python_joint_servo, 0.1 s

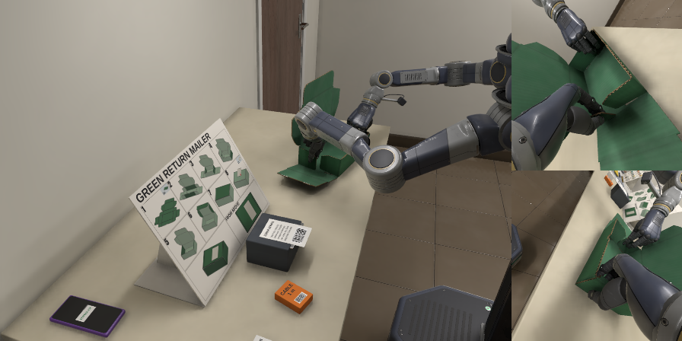R joints 53 71 -90 86 96 -60 -59, 508 -160 29, 14 -3 -99, 15 99 -1, 3, tips 15 31 124, 21 50 121, 2 50 120, -11 48 63, -22 42 51. L joints 22 68 -69 55 92 -68 -77, 610 57 45, 25 -3 -97, 9 100 0, 0, tips 15 -39 124, 24 -49 125, 7 -52 125, -10 -43 56, -22 -42 51. Torso joints 567. Base. Camera 202 1237 742, 40 -76 -51, -89 -46 -2
right.servo_j([0.921, 1.231, -1.572, 1.494, 1.673, -1.045, -1.022])
right.gripper.move(0.003)
right.move_thumb(0.015, 0.031, 0.124)
right.move_index(0.021, 0.050, 0.121)
right.move_middle(0.002, 0.050, 0.120)
right.move_ring(-0.011, 0.048, 0.063)
right.move_little(-0.022, 0.042, 0.051)
left.servo_j([0.388, 1.193, -1.211, 0.968, 1.600, -1.187, -1.344])
left.gripper.move(0.000)
left.move_thumb(0.015, -0.039, 0.124)
left.move_index(0.024, -0.049, 0.125)
left.move_middle(0.007, -0.052, 0.125)
left.move_ring(-0.010, -0.043, 0.056)
left.move_little(-0.022, -0.042, 0.051)
torso.move(0.567)
base.move(0.000, 0.000, 0.000)

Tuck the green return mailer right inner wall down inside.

right.servo_j([0.925, 1.205, -1.578, 1.473, 1.678, -1.033, -1.047])
right.gripper.move(0.000)
right.move_thumb(0.020, 0.071, 0.104)
right.move_index(0.021, 0.044, 0.118)
right.move_middle(0.005, 0.041, 0.115)
right.move_ring(-0.011, 0.046, 0.061)
right.move_little(-0.021, 0.041, 0.051)
left.servo_j([0.382, 1.193, -1.211, 0.955, 1.602, -1.191, -1.349])
left.move_thumb(0.025, -0.079, 0.101)
left.move_index(0.017, -0.030, 0.115)
left.move_middle(0.004, -0.035, 0.116)
left.move_little(-0.021, -0.041, 0.052)
torso.move(0.566)
